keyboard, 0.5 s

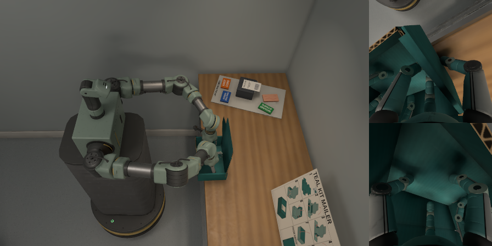R 160 1481 751, 21 96 17, -14 -15 98, 81, tips 0 -47 147, 43 26 147, -42 24 147. L 139 1485 873, 0 100 -1, -4 1 100, 14, tips 0 30 144, 5 -6 147, -6 -6 147. Base. Camera 2356, 0 82 57, 100 0 0

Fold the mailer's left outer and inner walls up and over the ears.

R> w1 z2 index -1 0 -1 L> w1 z21 thumb 0 -8 -4 index -7 5 -7 middle 7 4 -8 B 0 0 0.1
